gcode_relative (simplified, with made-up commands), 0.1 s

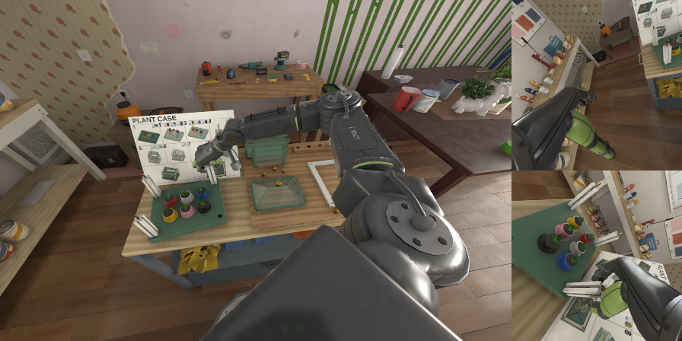R 565 -200 128, 35 -14 -93, 36 93 -1, 38, tips 15 20 124, 23 72 125, 7 73 125, -10 40 59, -22 40 54. L 279 425 344, 0 0 -100, -100 0 0, 96, tips 15 12 123, 21 -106 124, 4 -106 125, -13 -107 122, -28 -104 102. Base. Head -39 48. Camera 83 -49 625, 53 -42 -74, -63 -78 0

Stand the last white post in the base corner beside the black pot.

T1 G91 G1 X0.0 Y0.0 Z0.0 A0.0 B0.0 C0.0 S38.6
